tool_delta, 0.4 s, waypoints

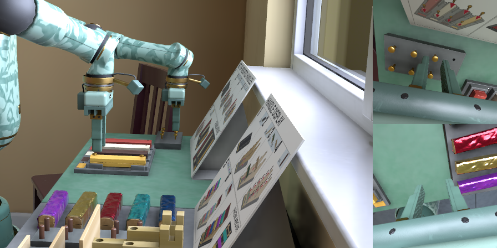R -182 333 1336, 0 100 0, -2 0 -100, 39. L -18 400 1860, 0 100 0, -2 0 -100, 22. Camera 460, 1 21 98, 100 -4 0

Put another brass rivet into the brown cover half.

R500500500500500500500 L499501517500500499500
